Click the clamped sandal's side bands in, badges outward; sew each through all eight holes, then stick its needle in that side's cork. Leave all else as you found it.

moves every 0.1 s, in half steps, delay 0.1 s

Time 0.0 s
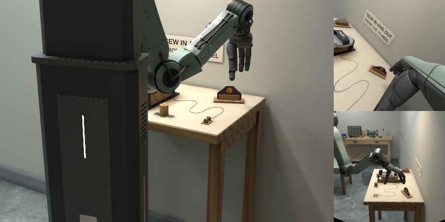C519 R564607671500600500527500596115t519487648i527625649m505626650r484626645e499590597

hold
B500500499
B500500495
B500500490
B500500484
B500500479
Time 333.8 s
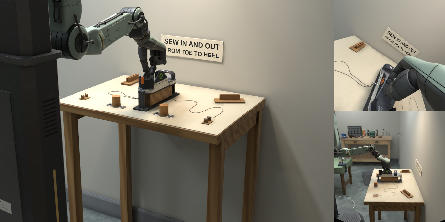C519 R487615695503600506557494582001t520542649i522571650m508553590r486549580e432564588

R497524501
R497516501
R500510500502500501500
R500504500
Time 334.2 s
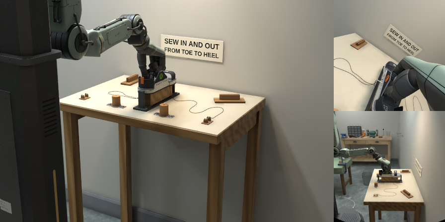C519 R486620695503600506557494582001t520542649i522571650m508553590r486549580e432564588

hold
hold
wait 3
Rt500504500i500498500
Rt500505500i500496500
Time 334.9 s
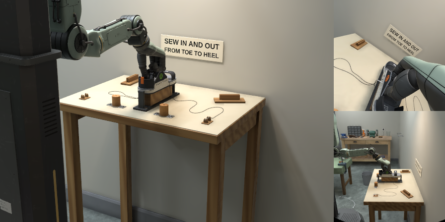C519 R486620695503600506557493582001t520542649i522571650m508553590r486549580e432564588

Rt500505500
Rt500505500i500496500
Rt500505500i500496500
Ri500496500
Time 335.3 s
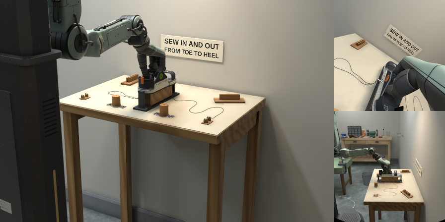C519 R486620695503600506557493582000t519546649i522567650m508553590r486549580e432564588

Rt500503499i500498499m500500499r500500499
Rt500503499i500497499m500500498r500500498
Rm500500497r500500497
hold
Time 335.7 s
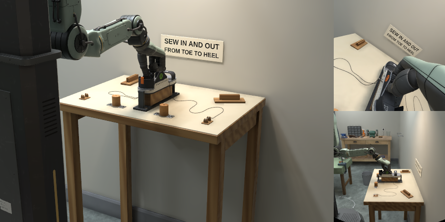C519 R486620695503600506557493582000t519551648i522563650m508553589r486549579e432564588

hold
Rt501501500i500499500
R500500500t501497500i500502500m500500501r500500501
Rt500493500i499506500m500500502r500500502
Rt500491500i499507500m500500503
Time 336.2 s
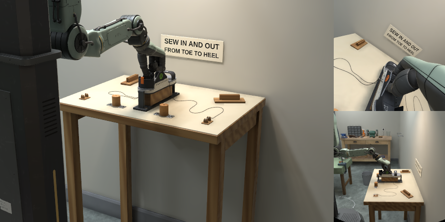C519 R486620695503600506557493582000t519550648i522564650m508553587r486549578e432564588

Rr500500502
hold
hold
hold
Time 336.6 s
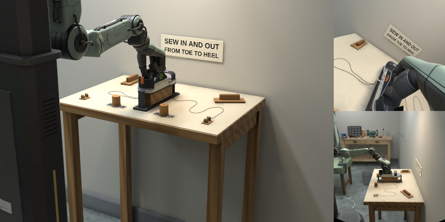C519 R486620695503600506557493582000t519542648i521570650m508553590r486549580e432564588

Rr500499501
hold
hold
hold
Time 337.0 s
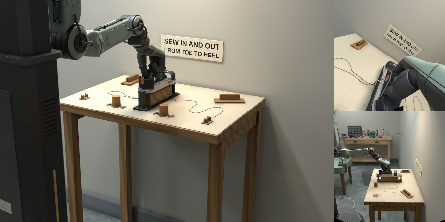C519 R486620695503600506557493582000t519542648i521570650m508553590r487548581e432564588

Rr501501499
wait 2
R500500500503500499500
R500498500504500497500r499500500
R499498497504500497500
R498500499505498498500
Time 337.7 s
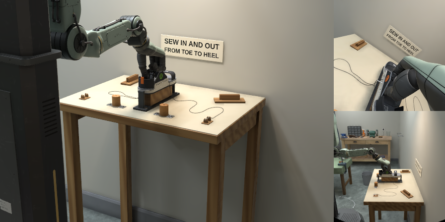C519 R486620695503600508557492582000t519542648i521570650m508553590r487549580e431564587

hold
R500502500500500500500
R502500501
hold
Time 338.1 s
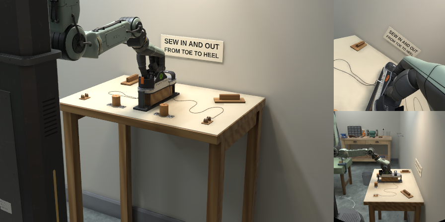C519 R486620695504599510556490582000t519542648i521570650m508553590r486548580e431564586

hold
hold
hold
hold
